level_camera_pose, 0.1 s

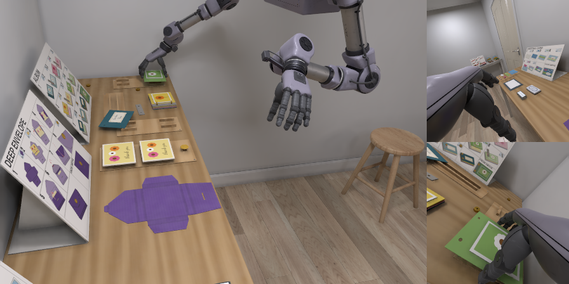R -277 715 1870, -3 100 -7, -97 -5 -24, 96, tips 17 -13 122, 26 103 124, 5 102 124, -16 102 121, -42 110 98. L 173 452 893, -33 87 -36, -12 34 93, 96, tips 15 12 123, 26 -105 124, 5 -106 125, -16 -106 122, -40 -102 103. Base. Camera 752, 1 50 86, 100 -3 0
R431679718497600493403495476096t500500500i500500500m500500500r500500500l500500500 L543613473467587464488534593096t500500500i500500500m500500500r500500500l500500500 B500500500

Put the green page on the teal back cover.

R431675712494600496403493476086t500511502i500494501m500498500r500496501
